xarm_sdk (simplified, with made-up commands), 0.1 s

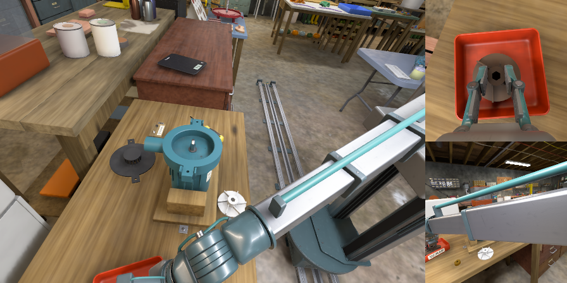R 881 490 54, 61 21 -77, 32 -95 0, 28. Base. Camera 777 561 607, -4 -73 -69, -99 -5 11
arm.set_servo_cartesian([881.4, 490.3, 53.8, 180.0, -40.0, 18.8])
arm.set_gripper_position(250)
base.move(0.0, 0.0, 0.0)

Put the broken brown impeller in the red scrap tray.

arm.set_servo_cartesian([881.4, 490.3, 40.8, 180.0, -40.0, 18.7])
arm.set_gripper_position(0)
